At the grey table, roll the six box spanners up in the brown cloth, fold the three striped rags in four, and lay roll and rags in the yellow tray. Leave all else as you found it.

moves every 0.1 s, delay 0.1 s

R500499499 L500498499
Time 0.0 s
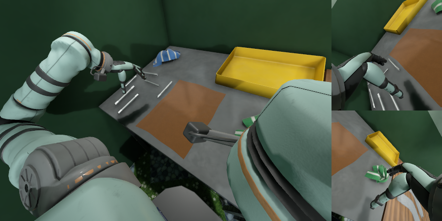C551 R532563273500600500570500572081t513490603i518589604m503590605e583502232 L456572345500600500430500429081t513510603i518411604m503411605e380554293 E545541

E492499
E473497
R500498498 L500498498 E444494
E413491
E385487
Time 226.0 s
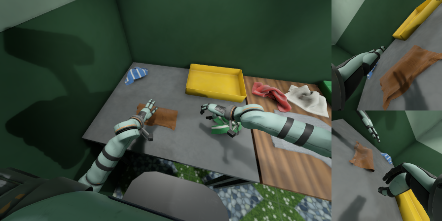C554 R549623330476594524433466566020t513523604i517556605m504555605e623569254 L479627331508594533476534409025t547413563i523380581m503371586e424621243 E514549

L503521507502500500500
L503523509502500500500
L504523509503500499500
L504521508i500500499
L503519507502500499500
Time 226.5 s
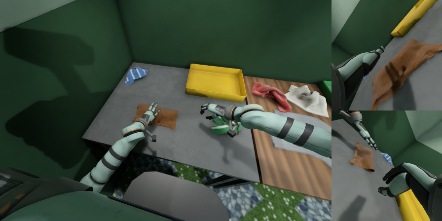C554 R549623330476594524433466566020t513523604i517556605m504555605e623569254 L482641336510592537477539411025t547413562i522380582m503371585e425621243 E514549

L502516506
L502510504
L501505502501500500500
Li500500501
hold
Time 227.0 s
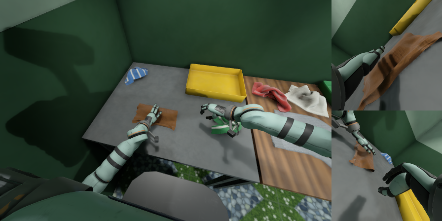C554 R549623330476594524433466566020t513523604i517556605m504555605e623569254 L483648339510592539477540411025t547413562i523380581m503371585e426621244 E514549

hold
L500500499
L500503499
L499505499i500500499
L499506500
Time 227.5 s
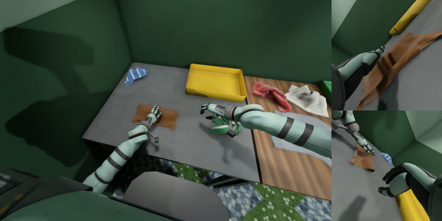C554 R549623330476594524433466566020t513523604i517556605m504555605e623569254 L483649339510591539477541412025t547413562i522380582m503371585e426621244 E514549

L500507500
L500507500
L500505502
L501502505i500500501
L502500508
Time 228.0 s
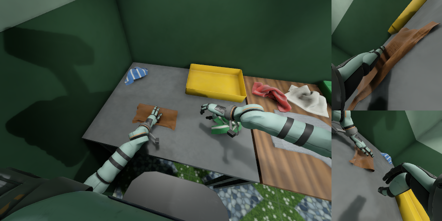C554 R549623330476594524433466566020t513523604i517556605m504555605e623569254 L483653340510591539477541412025t547413562i523380581m503371585e427621245 E514549

L502499509
L502499510
L502499510e500499513
L502499510t499500501i500500499
L502499510
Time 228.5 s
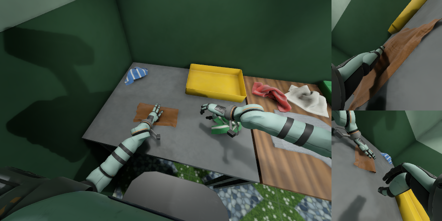C554 R549623330476594524433466566020t513523604i517556605m504555605e623569254 L484653345510591539477541412024t547413562i522380582m503371585e428621249 E514549

L502498510
L502499509
L503499509t501500500
L502499509
L501498508i500500501
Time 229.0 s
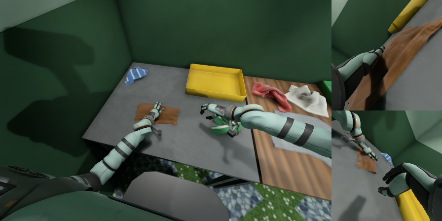C554 R549623330476594524433466566020t513523604i517556605m504555605e623569254 L486654351510591539477540412025t547413563i523380581m503371585e430621255 E514549

L501498505t498499500
L501499502
Lt499500500
hold
Lt501500500
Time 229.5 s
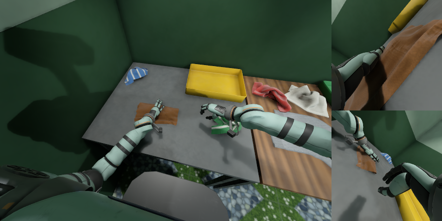C554 R549623330476594524433466566020t513523604i517556605m504555605e623569254 L487654354510591539477541412024t546412563i522380582m503371585e431621257 E514549

Li500500499
hold
hold
hold
L500499500500501498500
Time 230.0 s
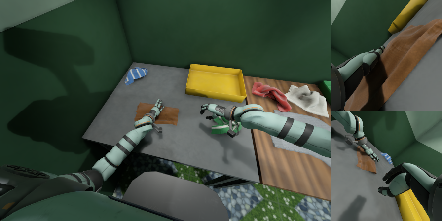C554 R549623330476594524433466566020t513523604i517556605m504555605e623569254 L487654354510591539477541412025t547413563i522380581m503371585e431621257 E514549

L501500500500501497500
L503502500500502495500
L504503501500503494500
L504503501500503494500i500500501
L505504501499503493500
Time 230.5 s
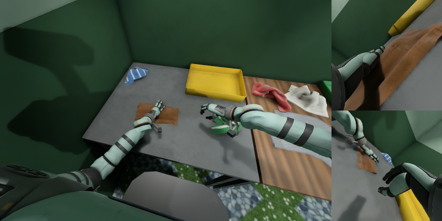C554 R546624332476594524433466566020t513523604i517556605m504555605e621570256 L486655356519590539477542412024t547413563i523380581m503371585e427621260 E514549

L505506503499503494500
L504506504500502495500
L503504506501501497500
L502501507500501499500
L502501509
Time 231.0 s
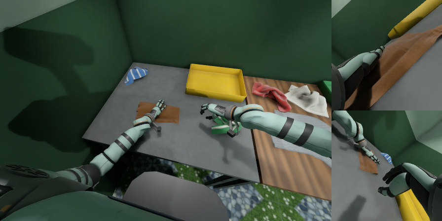C554 R549623330476594524433466566020t513523604i517556605m504555605e623569254 L491656356529588537478544413024t547412562i522380582m503371585e428619262 E514549

L502501510500500500500i500500499
L502500509
L502500509
L502499509
L503499509
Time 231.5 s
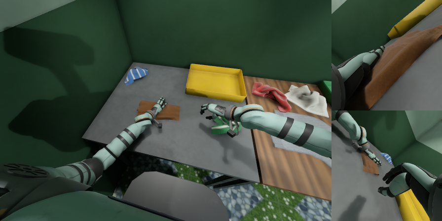C554 R549623330476594524433466566020t513523604i517556605m504555605e623569254 L492657362529588537477544413024t547413562i523380581m503371585e429618267 E514549

L503500509
L502500509
L501500507
L501500506t499500500
hold
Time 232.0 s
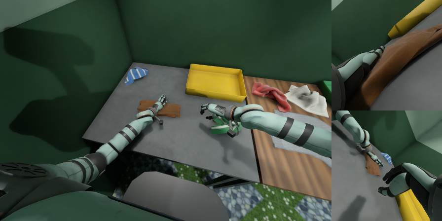C554 R549623330476594524433466566020t513523604i517556605m504555605e623569254 L494657366529588537477544413025t547413562i523380581m503371585e432617272 E514549

hold
hold
L500498500
L500496500
L499491499t501501501
L498486498t501500500
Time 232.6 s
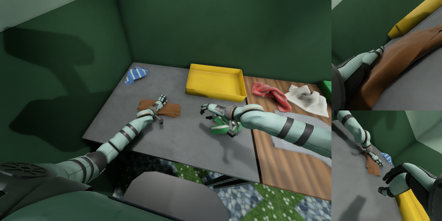C554 R549623330476594524433466566020t513523604i517556605m504555605e623569254 L494656367529588537477544413024t546413562i523380581m503371585e432617272 E514549

R499498499 L495483497500500501500
L491482494499500502500
L484481489497500504500e479494500
L478480485495499505500e474493499
L474479482494499507500
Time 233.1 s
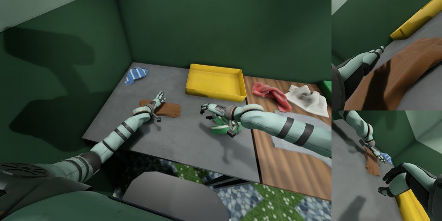C554 R549623330476594524433466566020t513523604i517556605m504555605e623569254 L489648364526590535476541412025t547413562i523380581m503371585e425615272 E514549

L471479479494500508500
L470479477494500507500
L470480477494500507500
L470480476495500506500
L470481476495501505500
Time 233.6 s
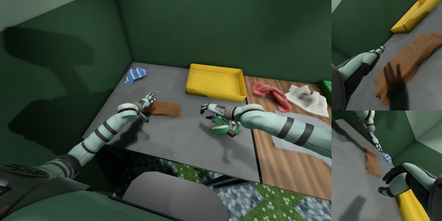C554 R549623330476594524433466566020t513523604i517556605m504555605e623569254 L474637353513596525472528408024t547413562i523380581m503371585e410610267 E514549

L472482478495501504500
L476484480496501504500
L483488485497501503500
L489492491
L495495495499500501500
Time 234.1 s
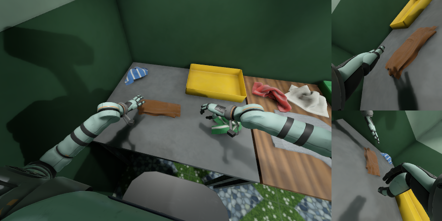C554 R549623330476594524433466566020t513523604i517556605m504555605e624569254 L460628341506598517469519407024t547413562i523380581m503371585e397603262 E514549

hold
hold
hold
Lt502502501i500501502
Lt515516510i498508509m500505506
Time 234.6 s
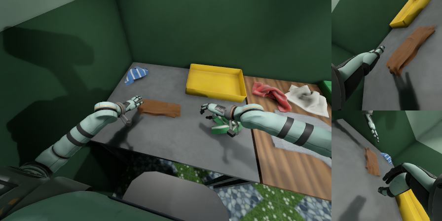C554 R549623330476594524433466566020t513523604i517556605m504555605e623569254 L459628340505598516468517407025t547413562i523380581m503371585e395602261 E514549

Lt518540525i497517516m500515513
Lt500564537i496525519m500528517
Lt464577534i497524515m500531514
Lt454563519
Lm500513503
